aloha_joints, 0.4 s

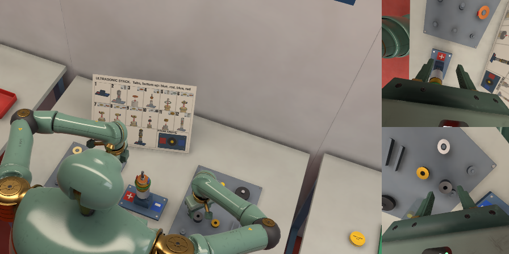R joints 73 50 -94 109 94 -89 43, 416 -227 60, 0 0 -100, -73 69 0, 56. L joints 87 32 -90 112 114 -107 26, 417 101 178, 0 -1 -100, 100 2 0, 56. Torso joints 337. Base. Camera -391 -360 1641, 59 15 -79, 33 -94 7
[1.511, 0.554, -1.563, 1.954, 1.992, -1.870, 0.446, 0.51, 1.271, 0.866, -1.636, 1.904, 1.636, -1.556, 0.742, 0.51, 0.337, 0.000, 0.000, 0.000]

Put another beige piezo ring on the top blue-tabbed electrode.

[1.367, 0.819, -1.527, 1.972, 1.846, -1.782, 0.164, 0.51, 1.271, 0.865, -1.636, 1.904, 1.636, -1.556, 0.742, 0.51, 0.337, 0.000, 0.000, -0.001]
